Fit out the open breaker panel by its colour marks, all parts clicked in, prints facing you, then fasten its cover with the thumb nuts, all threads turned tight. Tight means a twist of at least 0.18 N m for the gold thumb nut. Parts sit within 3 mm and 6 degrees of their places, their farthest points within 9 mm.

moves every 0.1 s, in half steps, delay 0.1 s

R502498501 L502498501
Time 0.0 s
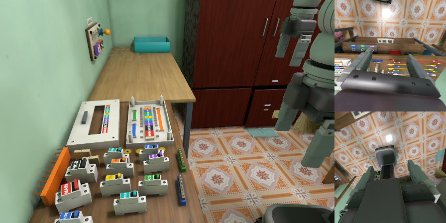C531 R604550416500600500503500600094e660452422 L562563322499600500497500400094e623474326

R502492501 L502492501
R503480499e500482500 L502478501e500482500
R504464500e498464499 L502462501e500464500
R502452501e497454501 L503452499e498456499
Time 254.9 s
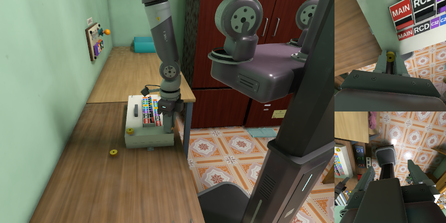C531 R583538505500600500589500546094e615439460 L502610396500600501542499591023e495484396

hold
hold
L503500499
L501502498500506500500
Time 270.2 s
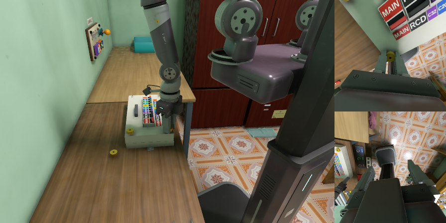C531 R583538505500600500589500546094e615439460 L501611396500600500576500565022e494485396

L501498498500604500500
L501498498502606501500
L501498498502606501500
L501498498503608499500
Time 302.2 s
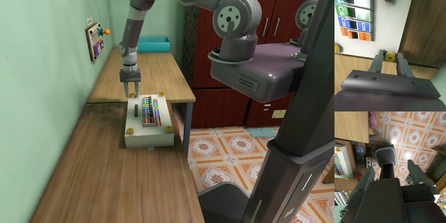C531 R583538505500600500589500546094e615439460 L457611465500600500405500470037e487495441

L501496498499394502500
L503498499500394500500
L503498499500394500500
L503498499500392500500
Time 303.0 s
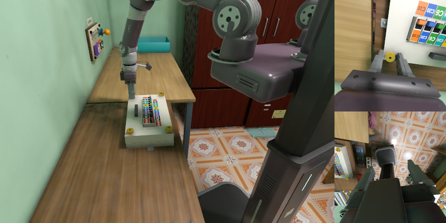C531 R583538505500600500589500546094e615439460 L457610465500600500530500405037e487495442

L503498499500392500500
L501498498500394500500
L501498498499394502500
L503498499499394502500
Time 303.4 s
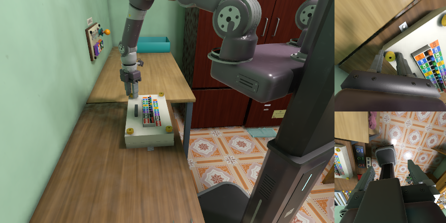C531 R583538505500600500589500546094e615439460 L457610465500600500589500454037e487495442

L503498499499394502500
L502498501500394500500
L502498501500400500500
L501498498499436502500
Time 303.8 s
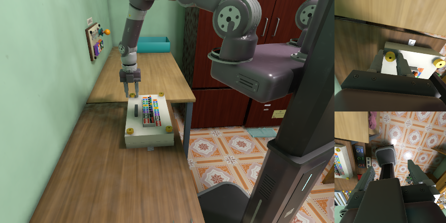C531 R583538505500600500589500546094e615439460 L457611465501600500594499534037e487495442

hold
hold
hold
L503496499500500500462
hold
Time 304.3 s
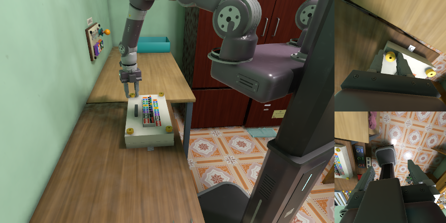C531 R583538505500600500589500546094e615439460 L457611465500600500592500538037e487495442

hold
hold
L501498498500524500500
L501498498501566498500
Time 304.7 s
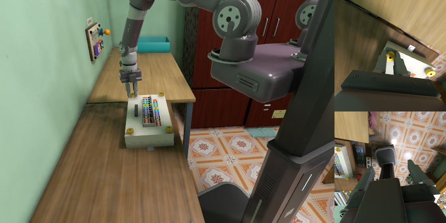C531 R583538505500600500589500546094e615439460 L457610465500600500593500537022e487495442

L501498498501596498500
L503498499501604498500
L503498499501606498500
L503498499501608498500
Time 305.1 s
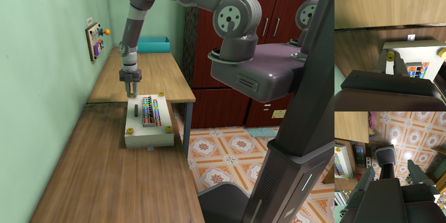C531 R583538505500600500589500546094e615439460 L457610465500600499595500470022e487495442

L503498499502608497500
L503498499502606497500
L501498498501606498500
L501498498501606498500
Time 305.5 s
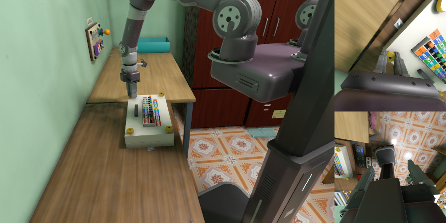C531 R583538505500600500589500546094e615439460 L457610465500600500546500411022e487495442

L501498498501606498500
L501498498500608500500
L501498498500608500500
L501498498500606500500
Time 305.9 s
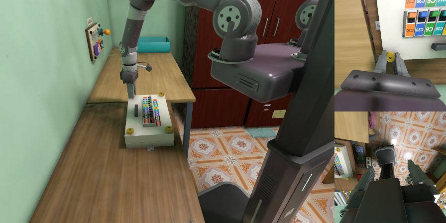C531 R583538505500600500589500546094e615439460 L457610465500600500460500408022e487495442

L501498498501606498500
L501498498501608498500
L501498498501606498500
L501498498501606498500
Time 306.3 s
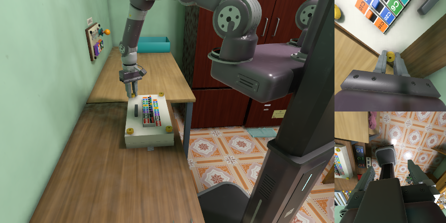C531 R583538505500600500589500546094e615439460 L457610465500600500411500454022e487495442

L501498498501606498500
L501498498501606498500
L501498498501606498500
L501498498501608498500
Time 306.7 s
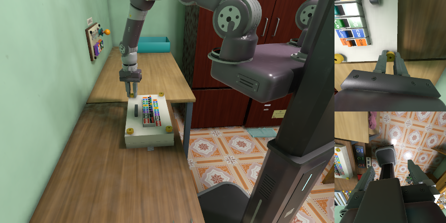C531 R583538505500600500589500546094e615439460 L457611465499600500405500530022e487495442

Re500500500 L501496498501608498500e494496503
L501496498501606498500
L501496498501606498500
L501496498501606498500
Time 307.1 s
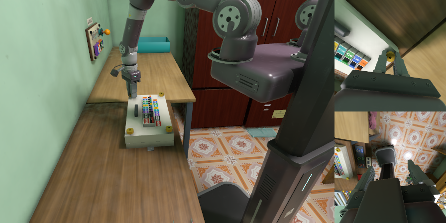C531 R583538505500600500589500546094e616439460 L457611465500600500454500589022e487495442

L501496498501608498500
L501496498501606498500
L501496498501582498500
L501496498502542501500
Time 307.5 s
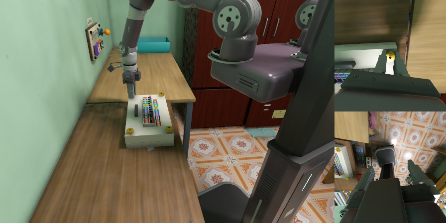C531 R583538505500600500589500546094e616439460 L457611465500600500528500596022e487495442

hold
hold
L501496498500498500515
hold
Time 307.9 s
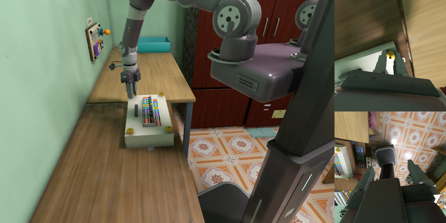C531 R583538505500600500589500546094e616439460 L457611465500600500539500592022e487495442

hold
hold
L503498499500494500500
L503498499500456500500
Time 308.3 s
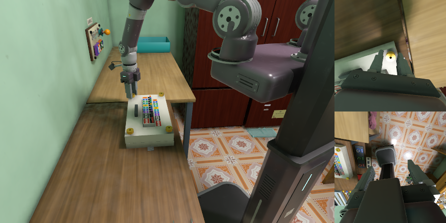C531 R583538505500600500589500546094e615439460 L457610465500600500538500593037e487495442

L503498499500416500500
L503498499499398502500
L503498499499394502500
L503498499499394502500
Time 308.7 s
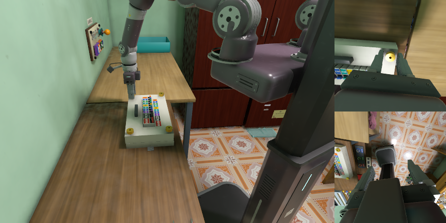C531 R583538505500600500589500546094e615439460 L457610465500600500480500598037e487495442

L501498498500394500500
L501498498500392500500
L501498498499392502500
L502496501499394502500
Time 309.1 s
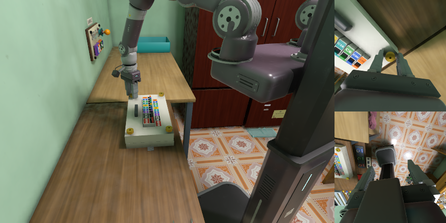C531 R583538505500600500589500546094e615439460 L457611465500600500416500554037e487495442

L502496501499394502500
L503498499500394500500
L503498499500394500500
L501498498500394500500
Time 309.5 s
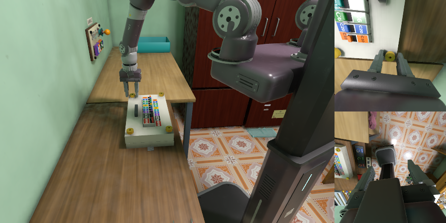C531 R583538505500600500589500546094e615439460 L457610465500600500405500470037e487495442

L501498498500394500500
L504498498500394500500
L504498498497392501500
L503498499497394501500
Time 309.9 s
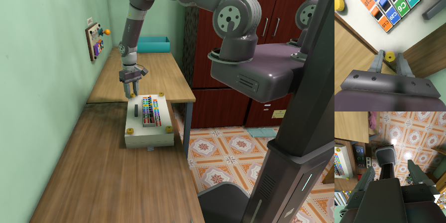C531 R583538505500600500589500546094e615439460 L457610465500600500446500416037e487495442

L503498499500394500500
L503498499500392500500
L501498498499394502500
L501498498499394502500
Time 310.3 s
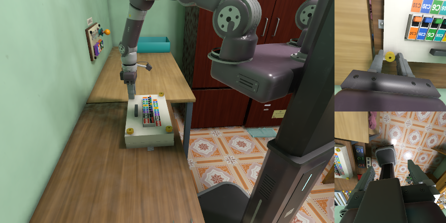C531 R583538505500600500589500546094e615439460 L457610465501600500521499402037e487495442

L503496499499394502500
L503496499500394500500
L503498499500394500500
L501498498499394502500
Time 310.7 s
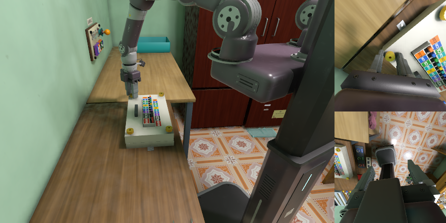C531 R583538505500600500589500546094e615439460 L457610465501600500584499446037e487495441

L501498498499394502500
L502498501499394502500
L502498501499402502500
L503498499500436500500
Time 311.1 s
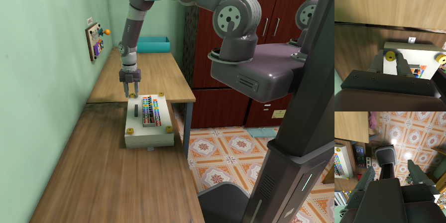C531 R583538505500600500589500546094e615439460 L457611465501600500598500520037e487496441

hold
hold
hold
L503496499499500502462
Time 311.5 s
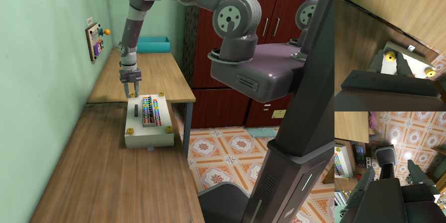C531 R583538505500600500589500546094e615439460 L457611465501600500592499538037e487495441

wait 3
L501498498
hold
hold
L501498498500546500500
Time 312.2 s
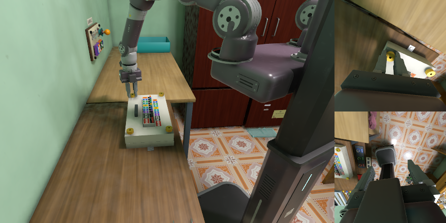C531 R583538505500600500589500546094e616439460 L457610465500600500592500538022e487495441

L501498498501592498500
L501498498501610498500
Re500500500 L503498499501610498500e495498504
L503498499501610498500
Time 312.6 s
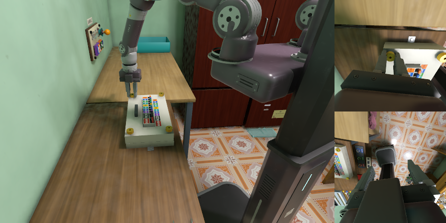C531 R583538505500600500589500546094e616439460 L457610465500600499597500477022e487495442

L503498499501612498500
L501498498502612497500
L501498498502612497500
L501498498501610498500
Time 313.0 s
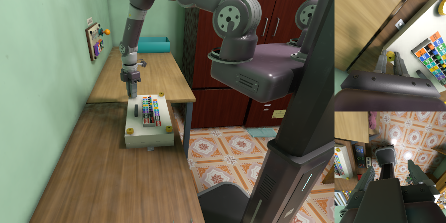C531 R583538505500600500589500546094e616439460 L457610465500600500549500413022e487495442

L501498498500612500500
L501498498500612500500
L501498498501612498500
L501498498501610498500
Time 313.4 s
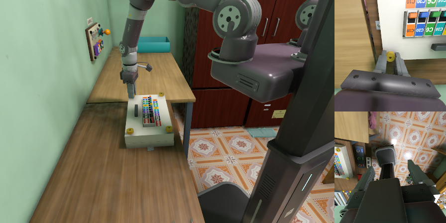C531 R583538505500600500589500546094e616439460 L457610465500600500470500405022e487495442

L501498498501610498500
L501498498500612500500
L501498498500614500500
L502498497500616500500
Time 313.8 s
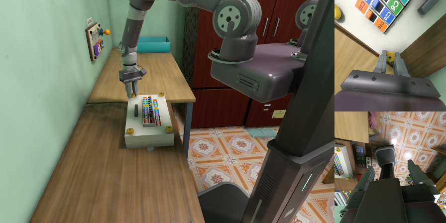C531 R583538505500600500589500546094e616439460 L457611465500600500411500455024e487495442

L501496498502608501500
L501498498502570501500
L501498498500528500500
hold
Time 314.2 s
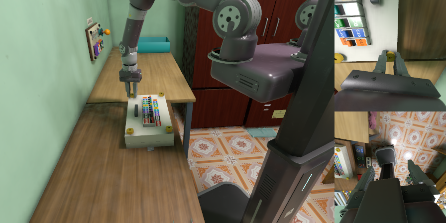C531 R583538505500600500589500546094e616439460 L457610465500600500401499514023e487495442

hold
L501498498500536500500
L501498498500566500500
L503498499500554500500
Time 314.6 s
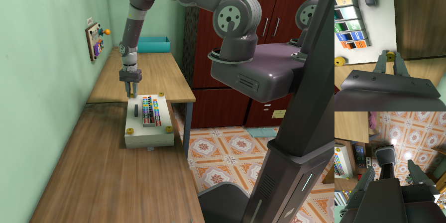C531 R583538505500600500589500546094e615439460 L457610465500600500405500530024e487495442

hold
hold
hold
hold
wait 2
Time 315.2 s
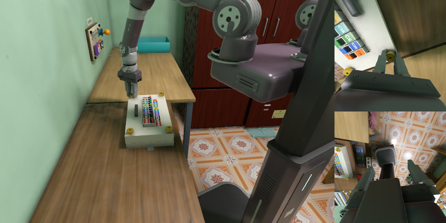C531 R583538505500600500589500546094e615439460 L457610465499600500411499545024e487495442

hold
L504498500500502500514
hold
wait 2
L501488498
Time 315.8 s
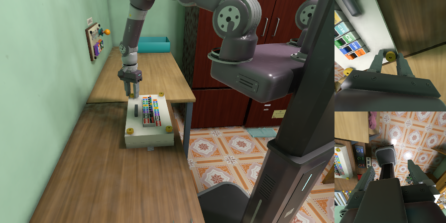C531 R583538505500600500589500546094e616439460 L457611465499600500411500545038e487495442

L501470498
L501446498500500500522
L502424501
L502412501
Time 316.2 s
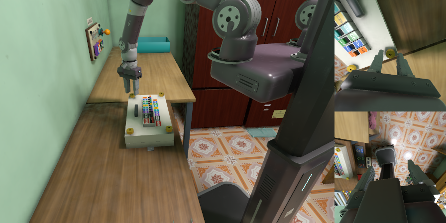C531 R583538505500600500589500546094e616439460 L457600465499600500411499545060e489487440

L503410499
L501424498
L501442498
L501464498
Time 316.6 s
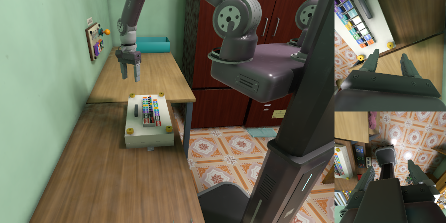C531 R583538505500600500589500546094e615439460 L457586465499600500411499545060e493475437

hold
L503496499
hold
hold
